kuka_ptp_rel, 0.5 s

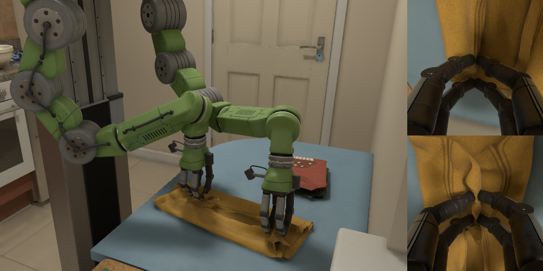R joints -34 -23 43 94 124 146 67, 345 -7 45, 0 5 -100, 0 100 5, 0, tips 18 -6 147, 18 10 147, -18 8 147, -18 -8 147. L joints -18 20 25 56 159 107 75, 595 -35 39, 12 -29 -95, 2 96 -29, 0, tips 18 8 148, 18 -8 148, -18 -6 148, -18 5 148. Torso joints 682. Base. Camera 861 -765 574, -51 78 -36, 84 55 0

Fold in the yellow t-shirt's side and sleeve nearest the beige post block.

R: PTP_REL {A1 -0.94, A2 1.46, A3 -2.68, A4 0.04, A5 1.97, A6 -2.60, A7 2.90}
R: GRIP(0.0)
L: PTP_REL {A1 1.40, A2 -0.68, A3 -0.74, A4 0.07, A5 0.96, A6 -1.38, A7 -1.00}
